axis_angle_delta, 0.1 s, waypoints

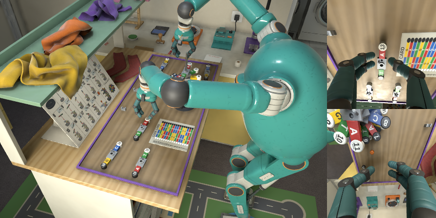R 461 -136 221, 4 -13 -99, 100 3 4, 29, tips 0 -24 146, 12 23 147, -12 23 146. L 547 173 65, 6 8 -100, -100 8 -5, 29, tips 0 24 146, 12 -22 147, -12 -23 147. Base. Camera 185 1049 930, 23 -72 -66, -95 -30 0

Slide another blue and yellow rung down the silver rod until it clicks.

right position: -4.9 -7.8 -7.0; rotation: -0.62 0.28 -0.73 1.7; gripper: 2.9; thumb: 0.0 0.1 0.0; index: 0.0 0.0 0.0; middle: 0.0 0.0 0.0
left position: 0.0 0.0 0.1; rotation: -0.15 -0.41 0.90 0.2; gripper: 2.9; thumb: 0.0 0.1 0.0; index: 0.0 -0.1 0.0; middle: 0.0 0.0 0.0
base: 0.0 0.0 0.0
